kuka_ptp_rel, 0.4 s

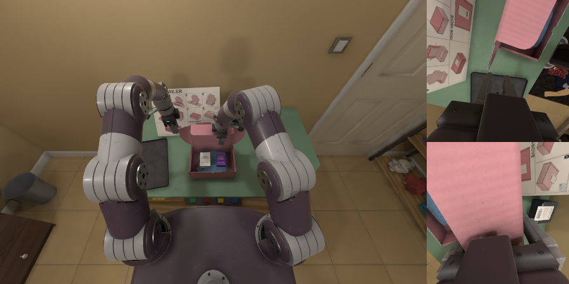R joints -20 42 14 90 -25 16 -48, 551 -39 927, 35 0 -94, 94 0 35, 94. L joints 3 33 22 74 8 50 -89, 535 189 991, 2 -10 -99, -99 -15 -1, 26. Torso joints 738. Base. Head 0 54. Camera 15 1 1604, 58 0 -81, 0 -100 0

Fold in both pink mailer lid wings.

R: PTP_REL {A1 0.15, A2 -1.54, A3 -2.39, A4 1.82, A5 5.46, A6 2.72, A7 -5.55}
L: PTP_REL {A1 0.00, A2 -0.35, A3 0.14, A4 0.36, A5 0.02, A6 -0.22, A7 -0.03}
